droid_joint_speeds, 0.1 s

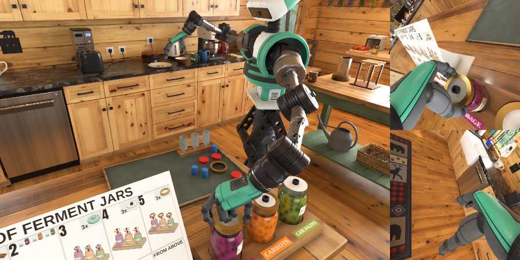R joints 93 64 -72 121 -110 89 -121, 432 -215 1273, 0 0 -100, 100 -7 0, 96, tips 15 -12 123, 21 106 124, 4 106 125, -13 107 122, -28 104 102. L joints 12 70 31 34 77 -80 -70, 275 771 1081, 0 1 -100, -99 10 0, 66, tips 15 -7 124, 24 -88 125, 6 -87 125, -10 -42 57, -22 -42 52. Torso joints 421. Base. Camera 372 1212 1547, -3 -89 -46, -100 3 1

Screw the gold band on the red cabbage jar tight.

[0.00, 0.00, 0.00, 0.00, 0.00, 0.00, 0.00, 0.00, 0.000, 0.000, 0.000, 0.000, 0.000, 0.000, 0.000, 0.000, 0.000, 0.000, 0.000, 0.000, 0.000, 0.000, 0.000, 0.00, 0.00, 0.00, 0.00, 0.00, 0.00, 0.00, 0.46, 0.000, 0.120, 0.020, 0.000, -0.060, 0.000, 0.000, -0.060, 0.010, 0.010, -0.001, 0.009, 0.000, 0.000, 0.000, 0.000, 0.000, 0.000, 0.00]
